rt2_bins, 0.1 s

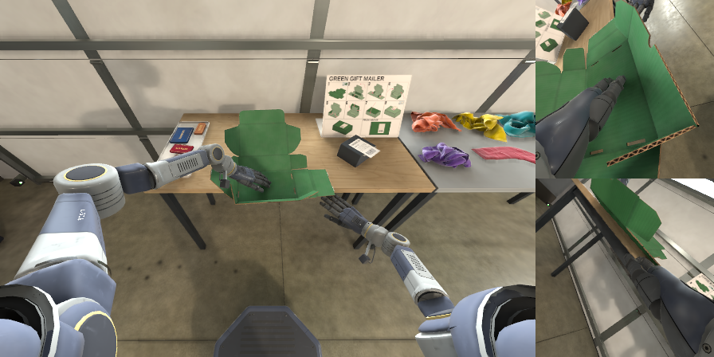R 514 -288 680, 56 27 -78, 49 66 58, 30, tips 55 104 74, 27 143 97, 4 154 102, -18 145 97, -39 123 85. L 580 93 780, -2 10 -99, -29 95 10, 30, tips 56 -104 75, 27 -143 97, 5 -154 101, -18 -144 97, -41 -124 83. Base. Head 0 49. Camera 110 -1 1402, 66 0 -75, 0 -100 0

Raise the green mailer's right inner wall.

0 128 128 128 128 128 128 176 128 128 128 128 128 128 128 128 128 128 128 128 128 128 128 128 128 128 128 128 128 215 128 128 128 128 128 128 128 128 128 128 128 128 128 128 128 128 128 128 128 128
